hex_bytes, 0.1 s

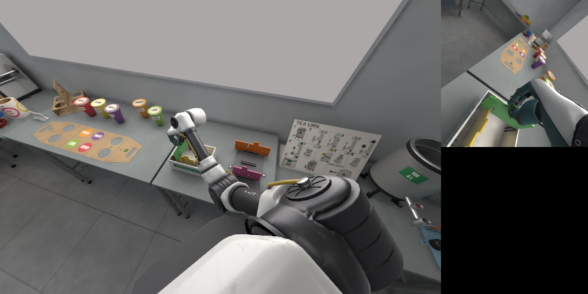R -216 574 496, -5 100 7, -96 -6 29, 0, tips 14 40 124, 24 54 125, 7 54 126, -10 43 56, -22 42 51. Base. Head -35 50. Camera 742, 0 77 63, 100 0 0

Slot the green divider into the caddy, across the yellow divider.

800800800800800800FFF800800800800800800800800800800800800800800800800800800800800
